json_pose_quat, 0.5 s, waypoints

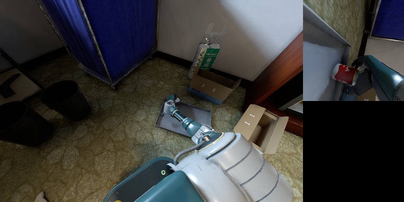R 498 -538 75, -11 -81 -57, 99 -13 0, 68, tips 15 6 125, 24 88 125, 6 88 125, -10 40 66, -22 39 59. Base. Head -32 52. Camera 115 -43 831, 52 -32 -79, -53 -85 0
{"arm": {"position": [0.498, -0.538, 0.075], "rotation": [0.304, 0.668, 0.584, -0.348], "gripper": 0.068, "thumb": [0.015, 0.006, 0.125], "index": [0.024, 0.088, 0.125], "middle": [0.006, 0.088, 0.125], "ring": [-0.010, 0.040, 0.066], "little": [-0.022, 0.039, 0.059]}, "base": [0.000, 0.000, 0.000], "head": [-0.558, 0.907]}

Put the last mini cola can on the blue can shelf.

{"arm": {"gripper": 0.040, "thumb": [0.015, 0.025, 0.122], "index": [0.023, 0.071, 0.124], "middle": [0.006, 0.072, 0.124], "ring": [-0.010, 0.040, 0.065], "little": [-0.021, 0.039, 0.059]}, "head": [-0.556, 0.906]}
